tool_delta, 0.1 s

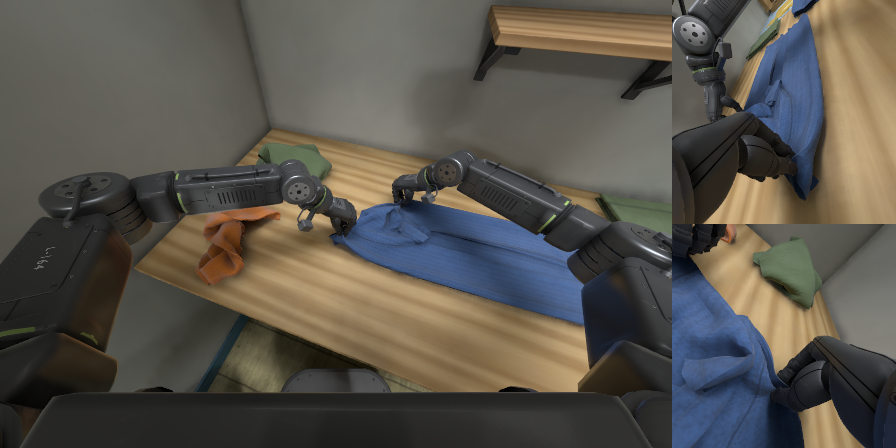R 187 492 460, 0 100 0, -71 0 70, 1, tips 11 29 105, 17 42 105, 4 42 107, -11 39 103, -23 40 92. L 17 474 340, 0 100 0, -98 0 -18, 0, tips 12 -32 106, 19 -44 106, 3 -46 106, -11 -39 102, -24 -40 92. Base. Head 0 52. Camera 519, 0 79 61, 100 0 0

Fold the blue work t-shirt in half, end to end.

R497497481500500500499t505530486i499485493m501488494r500499500l500500500 L506489470500500500500t505463482i497520490m501511495r500500500 B500500500
